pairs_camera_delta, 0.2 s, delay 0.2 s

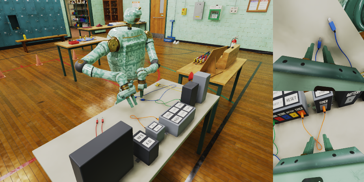R -19 96 1120, 44 90 6, -66 37 -66, 30. L 47 37 1404, 2 89 47, 20 -46 87, 30. Base. Camera 754, -1 -88 -47

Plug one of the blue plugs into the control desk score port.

R: position x=+0 y=+0 z=+0 | L: position x=-9 y=+11 z=+10 rotation rx=-0.1 ry=-3.2 rz=-1.6 grip=-12 | base forward=+0 left=+0 turn_left=+0.0
